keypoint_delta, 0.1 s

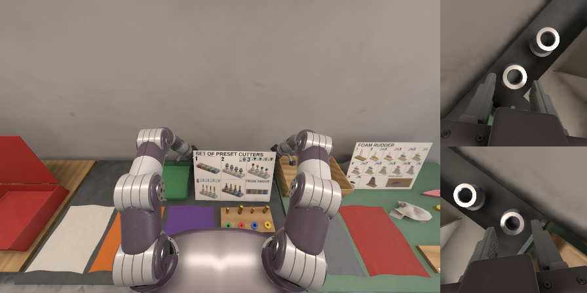R 308 735 562, -28 92 27, 70 0 71, 49. L -136 741 563, 39 89 25, 53 0 -85, 49. Base. Head 0 48. Camera 834, 0 74 67, 100 0 0

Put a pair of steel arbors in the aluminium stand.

R498505501501500500501500500 L503504500499500503498500502
